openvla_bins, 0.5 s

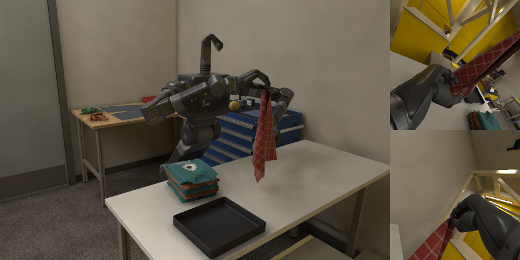R 309 -188 1269, 85 47 23, 51 -83 -21, 0, tips 15 42 123, 21 55 125, 4 50 126, -12 47 122, -28 49 109. L 349 44 1459, -73 37 -57, -67 -22 71, 28, tips 15 -25 125, 21 -68 126, 4 -68 125, -13 -69 122, -27 -71 109. Base. Camera 1482, 2 -96 -29

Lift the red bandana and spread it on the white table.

128 128 128 128 128 128 0 128 128 128 128 128 128 128 128 128 128 128 128 128 128 128 112 128 120 140 98 108 75 128 128 128 128 128 128 128 128 128 128 128 128 128 128 128 128 128 128
